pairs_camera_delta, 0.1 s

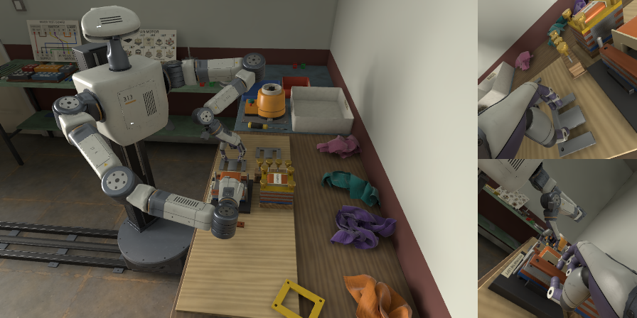R -35 118 1017, 8 24 97, 3 -97 23, 6, tips 18 31 107, 18 61 108, 7 45 63, -10 43 56, -22 42 51. L -27 -5 1239, 6 79 61, -100 2 6, 42, tips 15 -18 124, 24 -75 126, 6 -75 125, -10 -40 66, -21 -39 59. Base. Camera 807, -2 -79 -61

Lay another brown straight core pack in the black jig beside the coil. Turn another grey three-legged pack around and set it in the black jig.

R: position x=+0 y=+3 z=+6 rotation rx=+0.5 ry=+0.4 rz=+2.0 grip=-6 thumb thumb_x=+1 thumb_y=+19 thumb_z=-10 index index_x=+4 index_y=-20 index_z=-14 middle middle_x=+0 middle_y=+0 middle_z=+0 ring ring_x=+0 ring_y=+0 ring_z=+0 little little_x=+0 little_y=+0 little_z=+0 | L: position x=+0 y=+0 z=+0 rotation rx=+0.1 ry=+0.0 rz=+0.0 grip=-1 thumb thumb_x=+0 thumb_y=+0 thumb_z=+0 index index_x=-1 index_y=+0 index_z=+0 middle middle_x=+0 middle_y=-1 middle_z=+0 ring ring_x=+0 ring_y=+0 ring_z=+0 little little_x=+1 little_y=+0 little_z=-1 | base forward=+0 left=+0 turn_left=+0.0
